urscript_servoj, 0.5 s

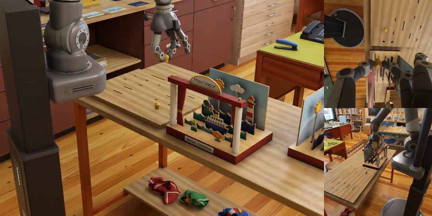R joints -32 6 -28 130 -6 48 -30, 458 35 312, 6 2 -100, 96 28 7, 17, tips 0 -21 175, 30 107 171, 0 19 177, -30 95 176. Torso joints 874. Base. Camera -412 -1423 917, 45 77 -44, 86 -50 0
servoj([-0.5535, 0.1129, -0.4971, 2.2644, -0.1132, 0.8320, -0.5215])
rq_move(227)
set_thumb([0.000, -0.021, 0.175])
set_index([0.030, 0.107, 0.171])
set_middle([0.000, 0.019, 0.177])
set_ring([-0.030, 0.095, 0.176])
set_torso([0.874])
set_base([0.000, 0.000, 0.0000])

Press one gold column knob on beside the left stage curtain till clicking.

servoj([-0.4288, 0.1409, -0.5452, 2.2815, -0.0652, 0.7988, -0.7144])
rq_move(251)
set_thumb([0.000, 0.007, 0.160])
set_index([0.030, 0.108, 0.171])
set_middle([0.000, -0.024, 0.151])
set_base([0.000, 0.000, -0.0001])
